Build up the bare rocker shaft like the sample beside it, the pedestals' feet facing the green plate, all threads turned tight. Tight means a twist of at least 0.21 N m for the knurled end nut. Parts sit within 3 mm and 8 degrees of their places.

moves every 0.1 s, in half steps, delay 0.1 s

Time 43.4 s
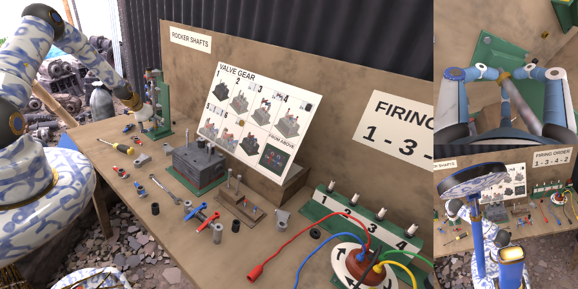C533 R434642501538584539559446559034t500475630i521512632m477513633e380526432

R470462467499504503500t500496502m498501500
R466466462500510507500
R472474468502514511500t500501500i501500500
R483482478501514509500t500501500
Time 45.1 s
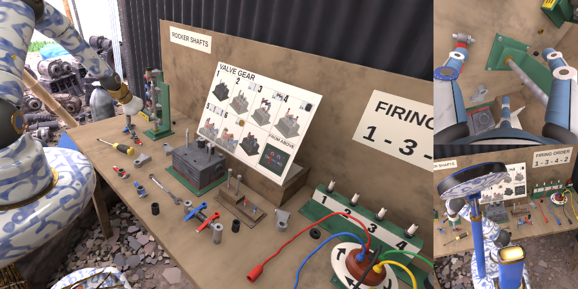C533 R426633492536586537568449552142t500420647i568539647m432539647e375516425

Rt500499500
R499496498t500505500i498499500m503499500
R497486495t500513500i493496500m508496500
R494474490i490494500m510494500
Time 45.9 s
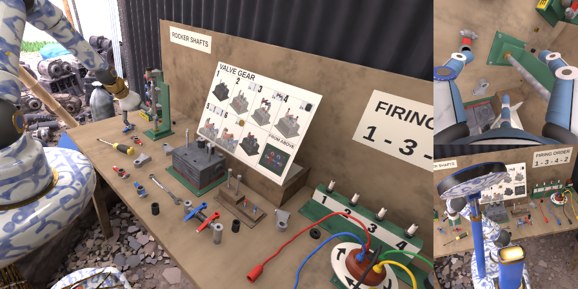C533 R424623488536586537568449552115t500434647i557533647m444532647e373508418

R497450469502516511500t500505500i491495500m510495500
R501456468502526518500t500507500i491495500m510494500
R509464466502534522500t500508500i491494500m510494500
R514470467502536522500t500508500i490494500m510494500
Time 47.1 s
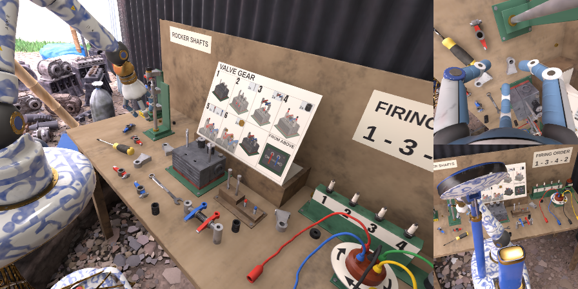C533 R433612469519596520598483490050t500466647i529516647m472516647e385498409

R528522489496538517500t500502500
R528526492496540517500i502501500
R527528494495540515500
R526530495494540513500t500501500e512536537
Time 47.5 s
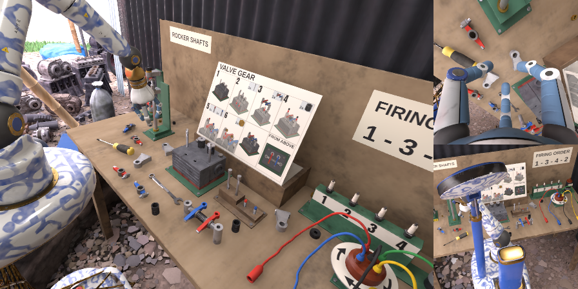C533 R438617467512599512592494462047t500467647i527516647m473515647e389504415

R527532497494540513500e513538539
R528534499494540513500
R528538503493540512500
R528542506492538510500
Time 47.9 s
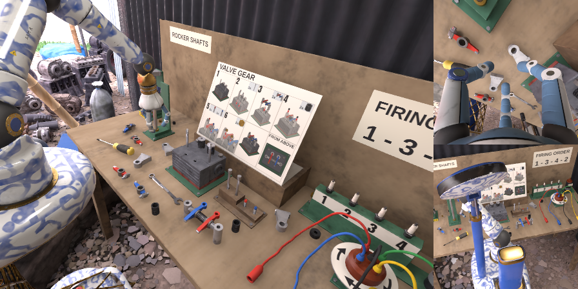C533 R444624467505600505577499437047t500468647i527516646m473515647e393512423

R527546509494530509500
R526548512496520505500
R522542512499510503500
R518534513
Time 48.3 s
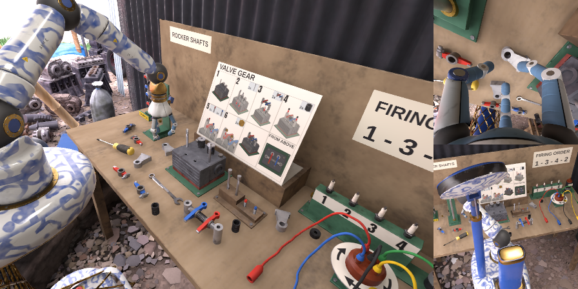C533 R449634469500600500563500423047t500468647i527516646m473515647e398523430

R512522507
R505512504
R501504502
hold
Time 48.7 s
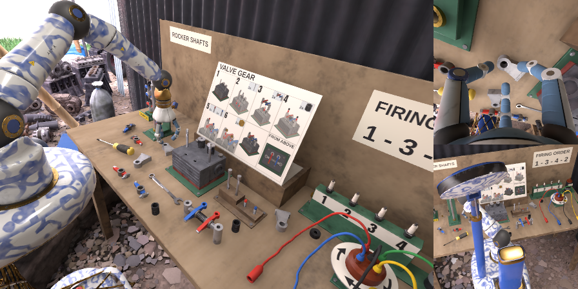C533 R451638470500600500563500423047t500468647i527516646m473515647e400526431

hold
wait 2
R497518502500506500500
R495536503500510500500
R495544503500508500500
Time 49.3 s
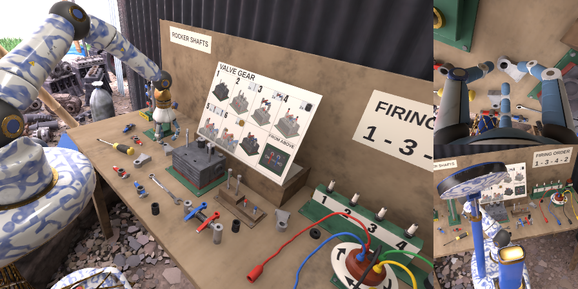C533 R451641470500600500561500421047t500468647i527516646m473515647e401528433

R498540501
R500528500
R500518500
R500508500
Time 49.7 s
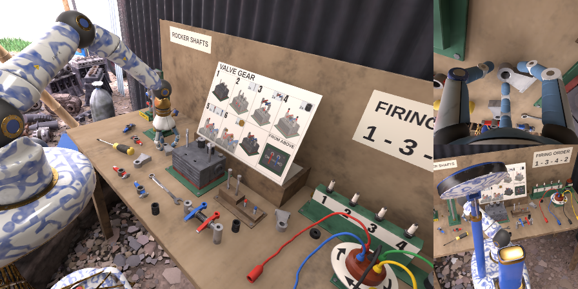C533 R451648471500600500559500419047t500468647i527516646m473515647e402532434

hold
hold
hold
Rt500506500i496498501m505497500
hold
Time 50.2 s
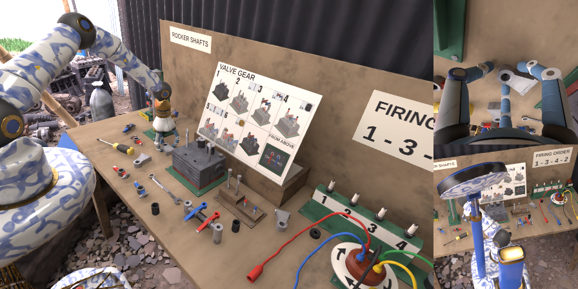C533 R451649471500600500559500419045t500469647i527516647m474515647e402532434

Rt500506500i496497500m505497500
Rt500506500i495497500m505497500
Rt500506500i495497500m505497500
Rt500506500i495497500m505497500
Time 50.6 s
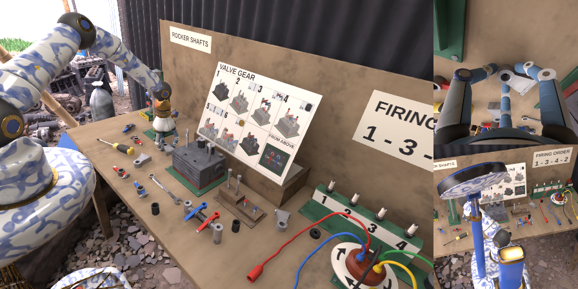C533 R451649471500600500559500419031t500477647i521512647m480511647e402532434

Rt500503500i495497500m503499500
Rt500505498i493496497m507496497
Rt500509495i487493493m513493493
Rt500514493i482490490m518490490
Rt500513494
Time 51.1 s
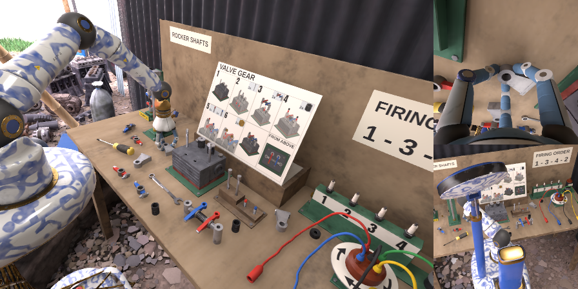C533 R451649471500600500559500419027t500480646i520511647m481510647e402532434

hold
hold
R500482500
R500460500500498500500
R498424501500486500500
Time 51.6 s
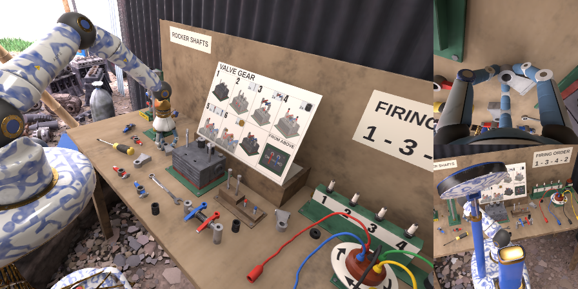C533 R451647471500600500559500419026t500480646i519511647m482510647e401530433

R496396505500470500500
R493378512499446498500
R491376515497426499500e488440463
R490378521497414499500e493450464
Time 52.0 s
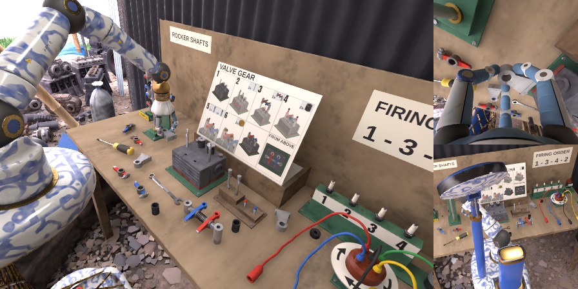C533 R449625473500600501580500440026t500480646i519511647m482510647e398516426

R486384526498410501500
R483390532498408501500
R479394537498410501500
R474396545500410500500
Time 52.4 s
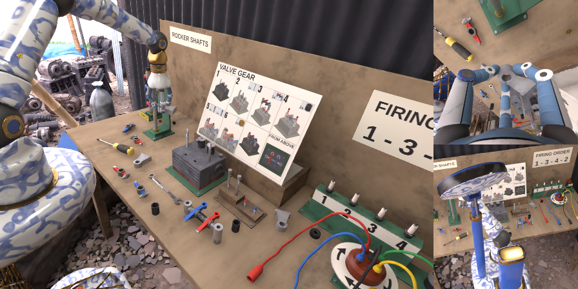C533 R446601479500600500600500501026t500480646i519511647m482510647e399508419

R471398554500410500500
R463406569500416500500
R457426577498428501500
R462466570500454500500
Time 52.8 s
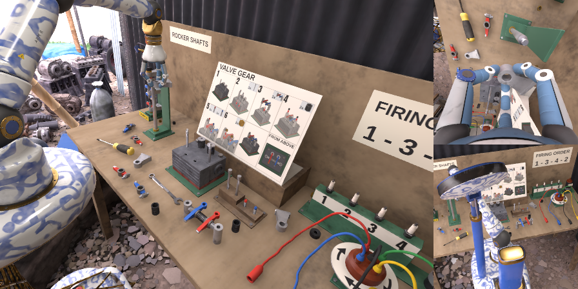C533 R439580491500600500580500560026t500480646i519511647m482510647e402511421

R471504552500480500500
R483516530
R493512512501500502500t500512495m518492491
hold
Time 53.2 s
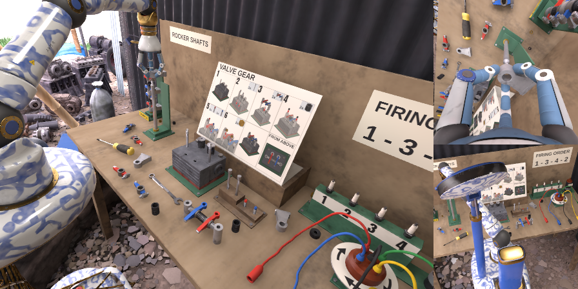C533 R434580500500600499570501571026t500480646i519511647m482510647e402518426

hold
R500500500
hold
hold
hold
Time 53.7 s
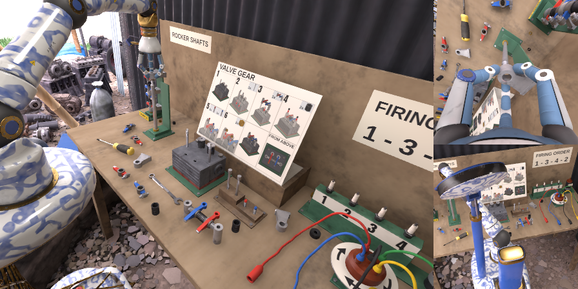C533 R434580500499600500570501571026t500480646i520511647m482510647e403518426

R500508496504498495500
R497518492507494493500
R497522492
R500524496
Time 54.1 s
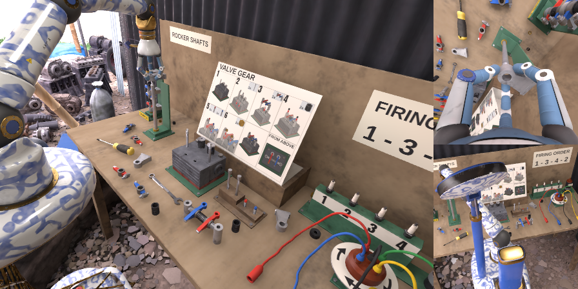C533 R434583499502600503568496573026t500480646i520511647m482511647e400514424

R502528499
R500528500
R500526500
R500524500
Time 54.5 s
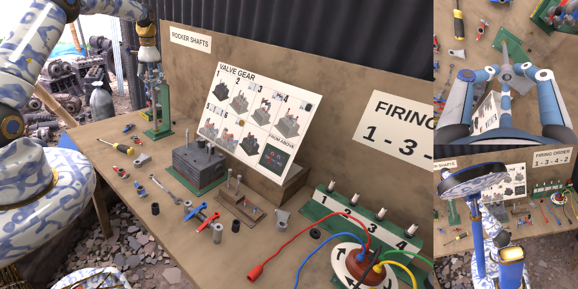C533 R434589499502600503569497573026t500480646i520511647m482511647e400515424

R499514498
R499504498
hold
hold
Rt500495499i489494495m511494495
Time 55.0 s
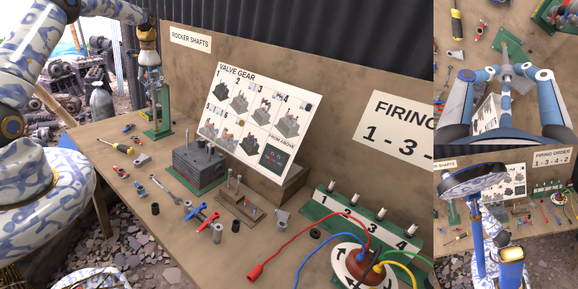C533 R434592499502600503569497573026t500481646i520511647m482511647e400515424

Rt500496498
Rt500496498
Rt500495499i488495495m511495495
Rt500491501m511496495
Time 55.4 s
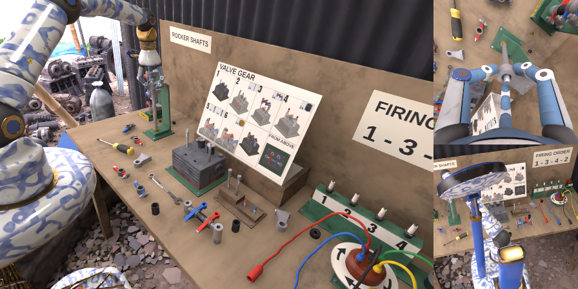C533 R434592500502600503569496573029t500475644i520511647m482510647e400515424

Rt500489502i490496496
hold
hold
hold
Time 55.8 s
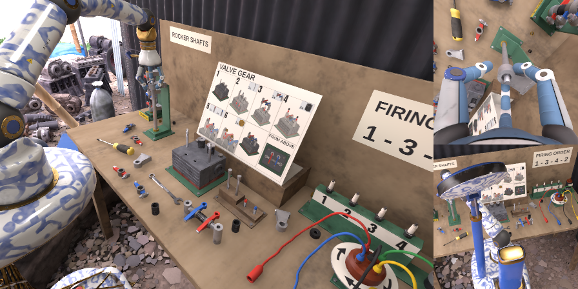C533 R434592500502600503569496573036t500465646i520511647m482510647e400515424

R496514498510500489500
R496532498520500480500e453464478
R494546494528500470500
R494556494534500464500
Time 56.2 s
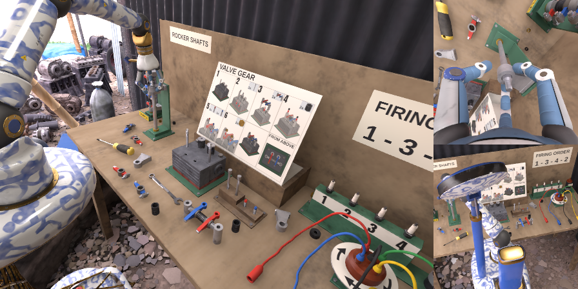C533 R434598500515598515567479571036t500465646i520510647m482509646e392510421

R494562494537500462500
R494564494537500465500
R494572494526500474500
R495582496515500486500
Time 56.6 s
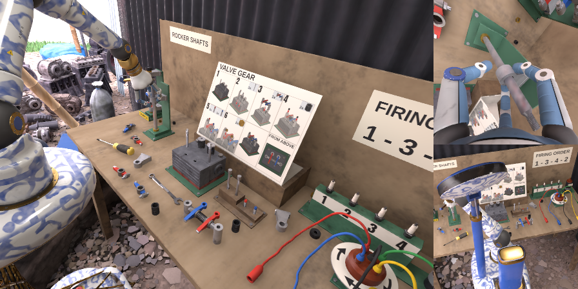C533 R434612500536586537559448562036t500465646i520510647m482509646e379509420

R496590498506500494500
R497594499
R497590499
R496580498
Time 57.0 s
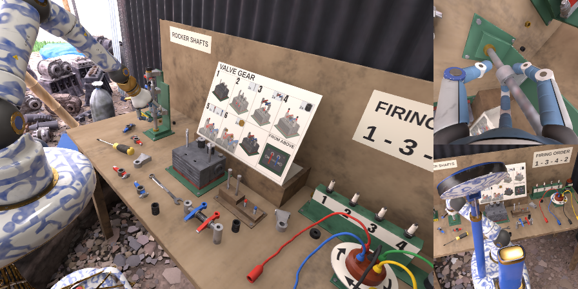C533 R434631500539584539557445561036t500465646i520510647m482509646e378520428

R496562498
R498544497
R498530497
R496524498
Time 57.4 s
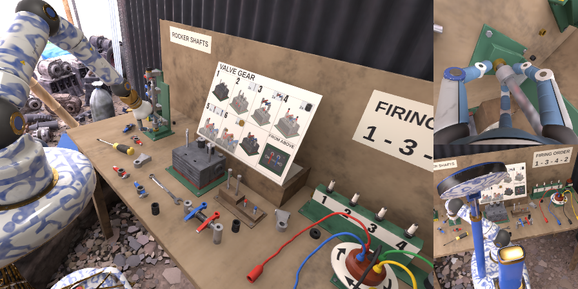C533 R434640499539584539557445561034t500468645i520510647m482509646e379526432

R497522499t500488501
R497518499t500485503
Rt500485504
Rt500485504m509497496
hold
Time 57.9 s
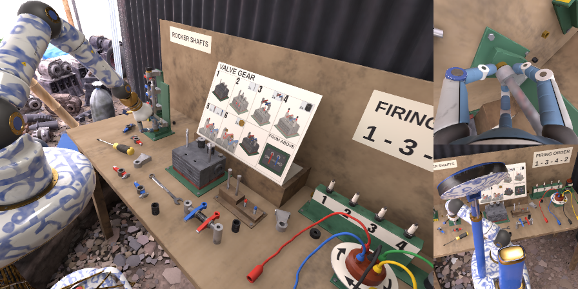C533 R434642500538584539557445561030t500474641i520510647m482510646e380527433

R499512498
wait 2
Rt500494502i495498498m505498498
Rt500500501i499500500m501500500
Rt500499500i501500500m499500500
R500504500t500496501i501501500m499501500
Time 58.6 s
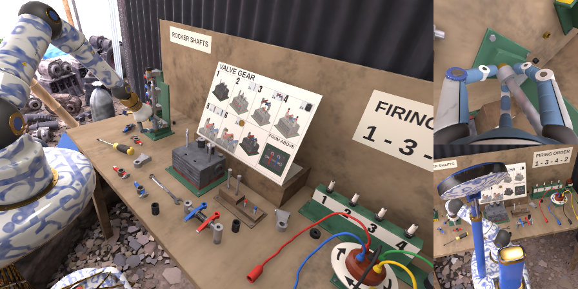C533 R434643499538584539557446561030t500477640i521511647m480511647e380528433

R500486500t500494502i502501500m499501500
R498468497t500493502i502501499m498501499
R484458482t500486503i510506499m489507499
R467458464t500485504i513508500m485509500
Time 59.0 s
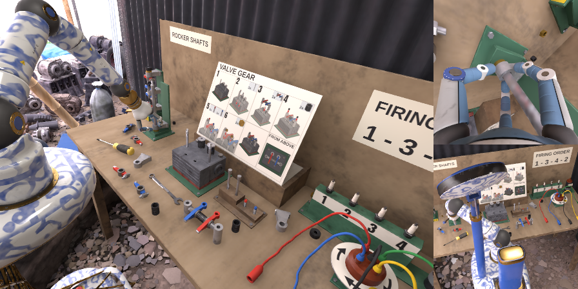C533 R433638498538584539557445561041t500468642i524513646m477513646e378523430

R463468436493498504500t500488504m488508500
R469480411487498509500
R479490393481496515500t500500501
R484496387477494520500t500502501
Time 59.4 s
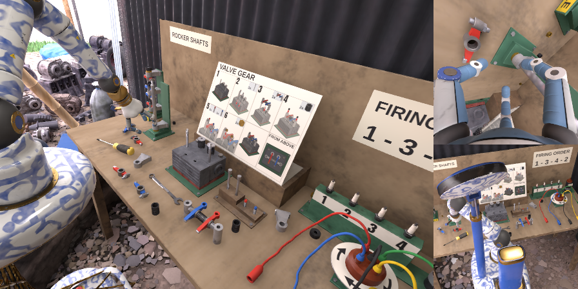C533 R426633481533588533559453566066t500457646i535520647m465520646e378511421

R489500383472494523500t500503500
R491502382470494524500t500502500
R490502381471492526500
R492504379471492526500
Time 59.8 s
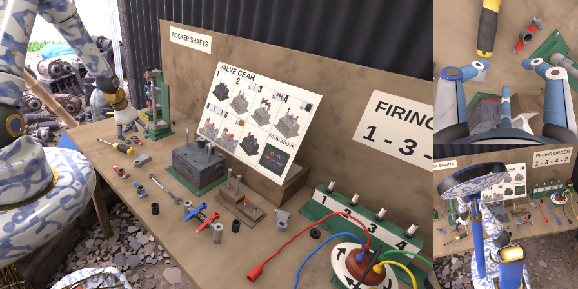C533 R423633456517597517560476576065t500459646i535520647m465520646e393500411

R493508381475494523500
R490512385478494521500
R492516398482496516500
R493520419488498510500
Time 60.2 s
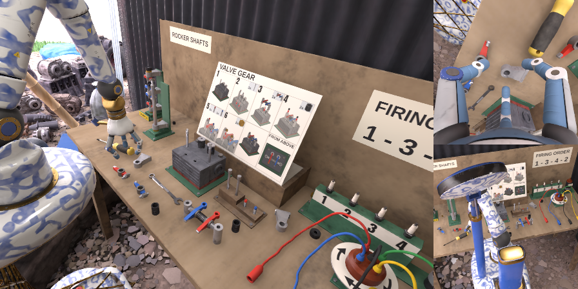C533 R420635432502600503559496581065t500460646i535520647m465520646e405497404

R496518450
R499514477
R500508493
hold
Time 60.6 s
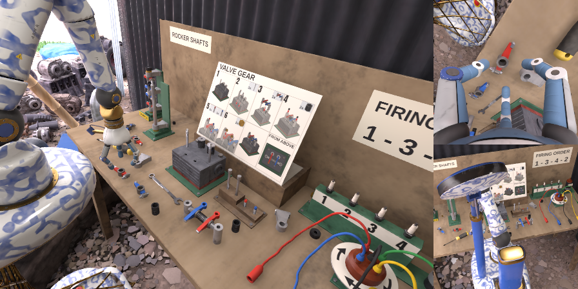C533 R420638425500600500559500581065t500460646i535520647m465520646e408498404

hold
R500500500
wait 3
R496518500500496500500t500504500i495497499m504497500
R494538502500494500500
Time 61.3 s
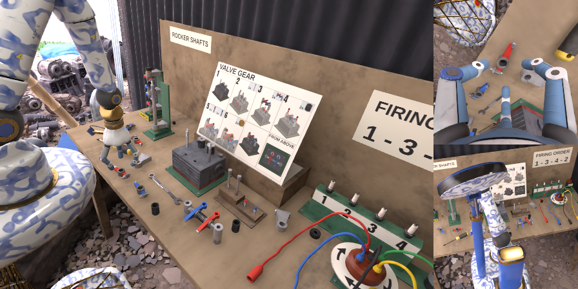C533 R419640425500600500558500581063t500460646i534519647m465520646e408499405

R495546503t500505500i495498500
R498544501500498500500t500501500i499499500
R499532498t500505499i493496498m507496498
R500518500t500501500i498499500m502499500
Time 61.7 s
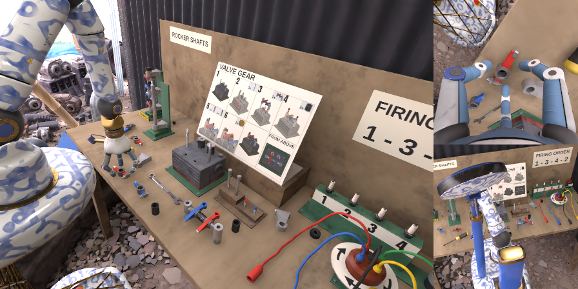C533 R419648425500600500556500583053t500465646i529517646m470517646e412506412

R500508500t500506499i493496498m507496498
Rt500500501i503502501m499501501
Rt500499501
hold
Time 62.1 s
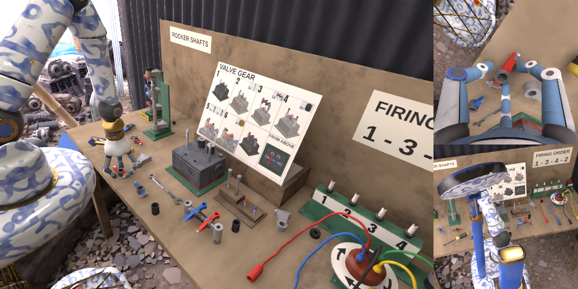C533 R419649425500600500556500583048t500467646i527516646m472516646e412506413

Rt500501501i499499501m501499501
Rt500504501i497498501m503498501
R500502500m504498500
Rt500506500i496498500m505497500
Rt500507500i495497500m505497500
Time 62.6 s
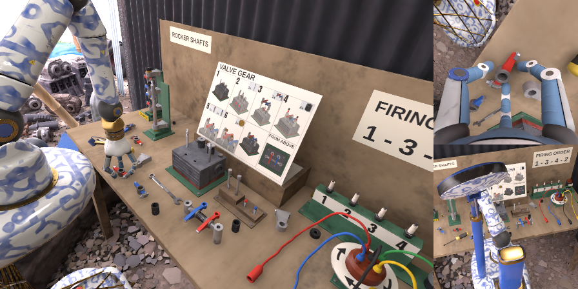C533 R419649425500600499556501583044t500469647i526515647m475515647e412506412

Rt500507499i495497500m504497500
Rt500507499i495497500m505497500
Rt500506500i495497500m505497500
Rt500505500i495498500m505498500
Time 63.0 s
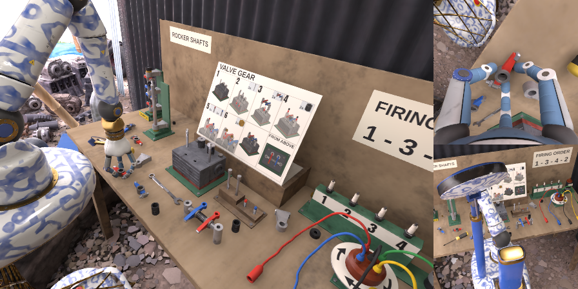C533 R419649425500600500556500583032t500476647i521512647m480511647e412506412

Rt500501500i495498500m505497500
Rt500503498i497498498m503498498
Rt500509496i492495495m509494495
Rt500514494i488492493m514491492
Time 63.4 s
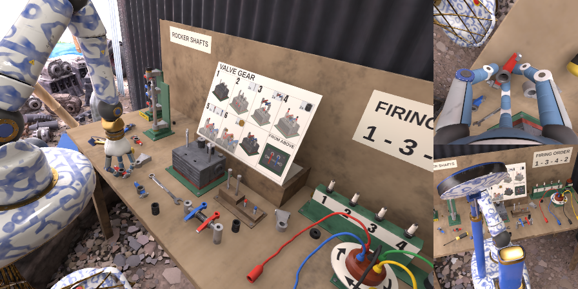C533 R419649425500600500556500583026t500477647i517510646m483510647e412506412

Rt500515494i488492494m514490492
Ri491492496m512489493
Ri492492496m511489493
Ri492492495
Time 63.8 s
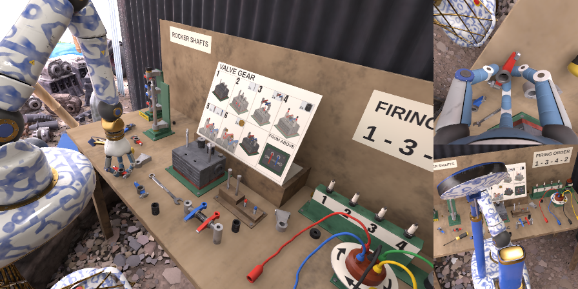C533 R419649425500600499556500583021t500478646i514509645m486510645e412506412

Rm511488493
hold
R501498502
R501484502i493492495m510487493
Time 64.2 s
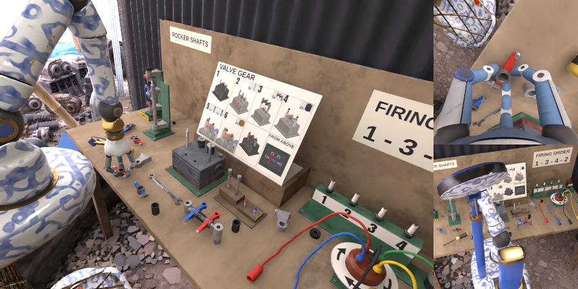C533 R419649425500600499556500583021t500478646i514509645m486510645e412506412

R502462506
R503428524
R508404545
R513392565i494492496m510487493
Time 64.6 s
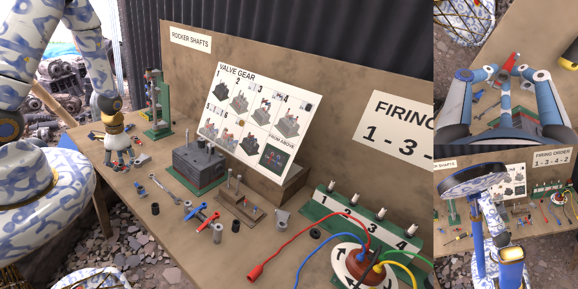C533 R419639428500600500556500583021t500477647i513508644m485509645e406497404

R516392577500502500500
R519396585500506500500
R518400588500510500500i495492497m509487493
R519402592500512500500
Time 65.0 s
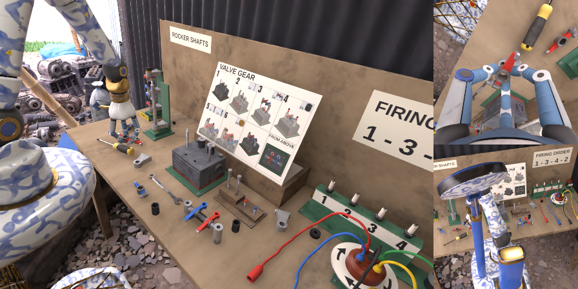C533 R423616445500600500559500581021t500477647i513508644m485509645e400492397

R520406594500514500500
R520410599500514500500
R522412600500514500500t500516493i496492496
R523416602501512502500
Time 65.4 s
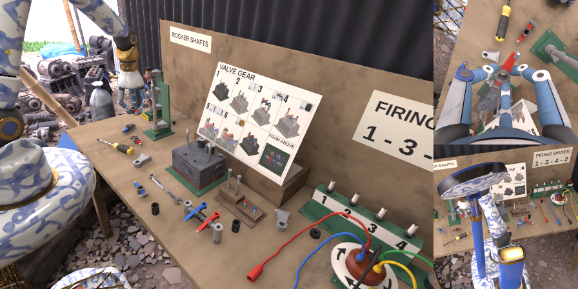C533 R427597465500600499566500575021t500477647i514508645m485508645e399494401

R523420606501512502500
R525428612500510500500i497492497m508486493
R523440614502508499500
R519472597502504499500
